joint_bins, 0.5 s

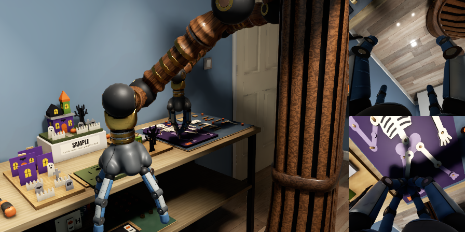R joints 40 85 -126 114 68 -61 -97, 536 -161 69, 0 -1 -100, -100 3 0, 5, tips 0 -13 178, 14 2 178, 0 12 177, -12 0 177. L joints -2 51 105 127 -50 -102 -35, 217 619 126, 0 0 -100, 0 -100 0, 195, tips 0 110 179, 110 0 179, 0 -110 179, -110 0 179. Torso joints 480. Base. Camera -286 1164 559, 52 -81 -26, -85 -53 -4

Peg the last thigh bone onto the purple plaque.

125 126 128 127 126 128 126 0 128 128 128 128 128 128 128 128 128 128 128 128 128 128 128 128 128 128 128 255 128 128 128 128 128 128 128 128 128 128 128 128 128 128 128 128
